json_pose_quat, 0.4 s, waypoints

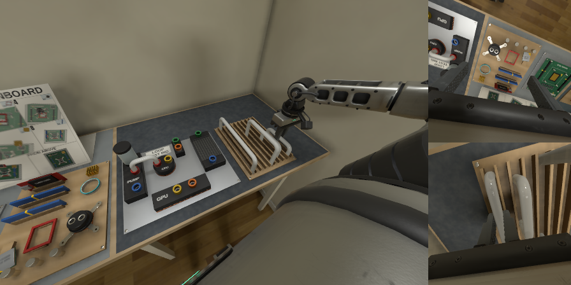R 315 -503 50, 0 0 -100, 14 99 0, 15. L 389 238 294, 0 0 -100, 0 100 0, 110. Base. Head -33 47. Camera 107 -43 472, 57 -37 -73, -54 -84 0
{"right": {"position": [0.315, -0.503, 0.050], "rotation": [0.001, 0.069, 0.998, -0.001], "gripper": 0.015}, "left": {"position": [0.389, 0.238, 0.294], "rotation": [0.000, -0.001, 1.000, 0.000], "gripper": 0.110}, "base": [0.000, 0.000, 0.000], "head": [-0.575, 0.819]}

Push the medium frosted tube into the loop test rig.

{"right": {"position": [0.315, -0.503, 0.059], "gripper": 0.000}}
